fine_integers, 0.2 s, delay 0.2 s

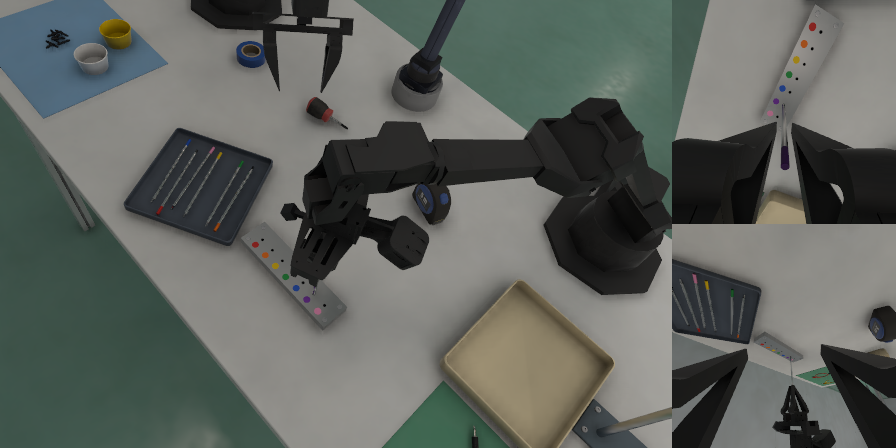R 307 -72 170, 41 40 -82, -70 71 -1, 66. L 506 145 130, -1 0 -100, -96 -28 1, 14. Camera 785 295 713, -48 -25 -84, -63 77 14
30654,-7211,17013,-9747,23589,3011,6600,50553,14524,12953,25016,-18855,-87,1350

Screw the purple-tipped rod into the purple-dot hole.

30653,-7202,16999,-9766,23593,2999,6600,50487,14718,12955,28235,-13582,-79,1350
